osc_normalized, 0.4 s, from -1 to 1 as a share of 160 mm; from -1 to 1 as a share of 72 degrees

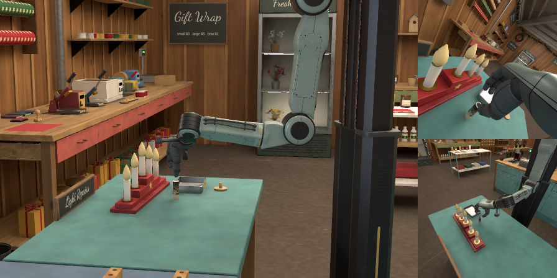R 470 -263 120, 2 -32 -95, 3 -95 32, 39, tips 19 27 149, 30 85 150, 8 85 150, -13 48 79. Camera 703 1741 567, -17 -97 -17, -98 17 0

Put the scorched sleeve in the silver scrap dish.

[-0.025, 0.001, -0.084, -0.015, 0.004, 0.018, 0.32, 0.000, 0.000, 0.000, 0.000, 0.000, 0.000, 0.000, 0.000, 0.000, 0.000, 0.000, 0.000]
